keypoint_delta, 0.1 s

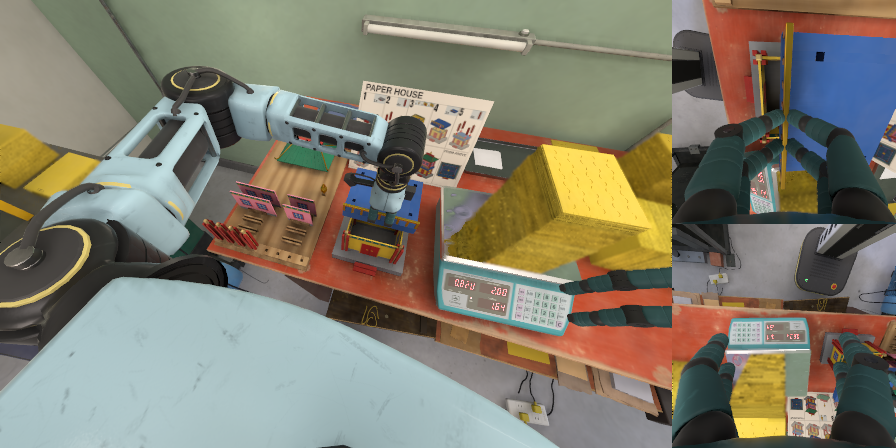R 360 286 39, 0 100 0, -98 0 22, 112, tips 19 -66 131, 19 66 131, -19 66 131, -19 -66 131. L 109 459 294, 4 99 10, 27 -10 96, 0, tips 19 9 130, 19 -6 129, -19 -7 129, -19 8 130. Base. Head 25 60. Camera 1481, 0 87 50, 100 0 0

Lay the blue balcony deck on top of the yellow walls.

R500500501500500500500501500t500500500i500500500m500500500r500500500 L492504474t500475485i500530480m500528483r500463470 B500500500
